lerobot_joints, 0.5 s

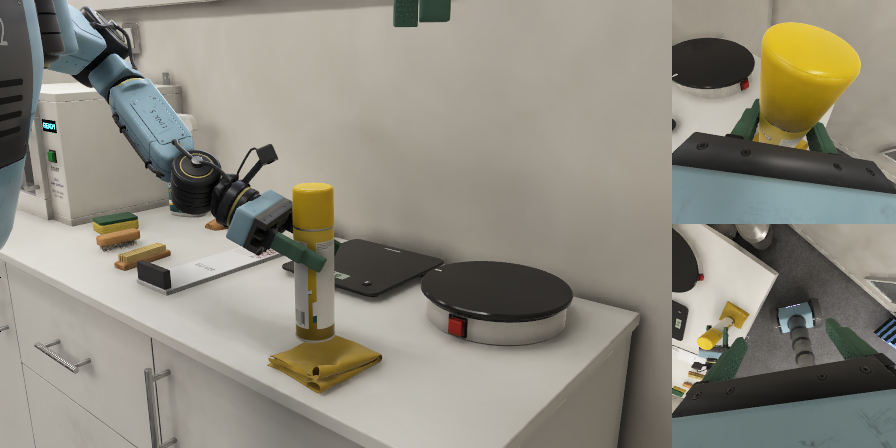R joints 119 4 -92 75 -62 97 -108, 420 38 459, 0 0 -100, 0 -100 0, 110. L joints 97 97 -148 131 -53 -25 117, 353 339 159, 85 -31 -43, -35 -94 -1, 56. Torso joints 443. Camera 325 -475 432, 5 96 -27, 100 -6 -1
{"right_j1.pos": 118.7, "right_j2.pos": 4.4, "right_j3.pos": -92.2, "right_j4.pos": 75.2, "right_j5.pos": -62.2, "right_j6.pos": 97.1, "right_j7.pos": -108.0, "right_grip.pos": 100, "left_j1.pos": 97.2, "left_j2.pos": 96.7, "left_j3.pos": -147.6, "left_j4.pos": 131.1, "left_j5.pos": -53.0, "left_j6.pos": -25.3, "left_j7.pos": 117.2, "left_grip.pos": 51, "t1.pos": 443.4}

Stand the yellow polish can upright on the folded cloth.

{"right_j1.pos": 118.7, "right_j2.pos": 4.4, "right_j3.pos": -92.3, "right_j4.pos": 75.2, "right_j5.pos": -62.2, "right_j6.pos": 97.1, "right_j7.pos": -108.0, "right_grip.pos": 100, "left_j1.pos": 89.5, "left_j2.pos": 86.4, "left_j3.pos": -147.8, "left_j4.pos": 127.9, "left_j5.pos": -59.1, "left_j6.pos": -36.3, "left_j7.pos": 126.4, "left_grip.pos": 42, "t1.pos": 443.4}
